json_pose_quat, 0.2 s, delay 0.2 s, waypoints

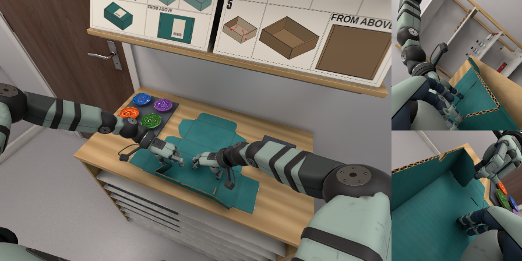R 503 -48 13, 2 2 -100, 10 99 2, 81, tips 13 -8 102, 18 89 104, 4 90 105, -11 90 102. L 462 59 53, 0 -42 -91, 0 91 -42, 33, tips 13 -8 92, 12 -71 93, 5 -37 62, -9 -34 56. Base. Camera 153 -125 645, 62 22 -75, 36 -93 2
{"right": {"position": [0.503, -0.048, 0.013], "rotation": [0.009, 0.051, 0.999, 0.012], "gripper": 0.081, "thumb": [0.013, -0.008, 0.102], "index": [0.018, 0.089, 0.104], "middle": [0.004, 0.090, 0.105], "ring": [-0.011, 0.090, 0.102]}, "left": {"position": [0.462, 0.059, 0.053], "rotation": [0.000, 0.002, -0.977, 0.215], "gripper": 0.033, "thumb": [0.013, -0.008, 0.092], "index": [0.012, -0.071, 0.093], "middle": [0.005, -0.037, 0.062], "ring": [-0.009, -0.034, 0.056]}, "base": [0.000, 0.000, 0.000]}

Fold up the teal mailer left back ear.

{"right": {"position": [0.500, -0.051, -0.002], "rotation": [0.000, 0.047, 0.999, 0.000], "thumb": [0.012, -0.006, 0.103], "middle": [0.004, 0.088, 0.106]}, "left": {"position": [0.465, 0.088, 0.063], "rotation": [-0.001, 0.002, -0.976, 0.218], "thumb": [0.013, -0.008, 0.093], "index": [0.013, -0.070, 0.093], "middle": [0.005, -0.036, 0.062]}}
